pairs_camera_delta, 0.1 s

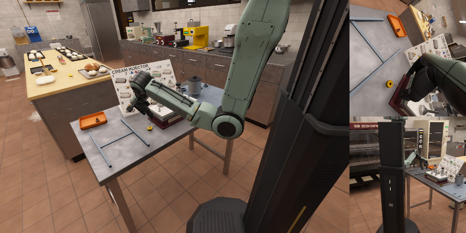R -145 -12 846, 33 62 71, -70 -34 63, 29, tips 20 21 149, 20 86 150, 8 52 89, -13 48 80. Base. Camera 535, -6 -85 -53

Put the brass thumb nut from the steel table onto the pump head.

position x=+3 y=+27 z=+18 rotation rx=-0.3 ry=-0.4 rz=+0.6 grip=-5 thumb thumb_x=+0 thumb_y=+4 thumb_z=+0 index index_x=+0 index_y=-1 index_z=+0 middle middle_x=+0 middle_y=+0 middle_z=+1 ring ring_x=+0 ring_y=+0 ring_z=+1 | base forward=+0 left=+0 turn_left=+0.0
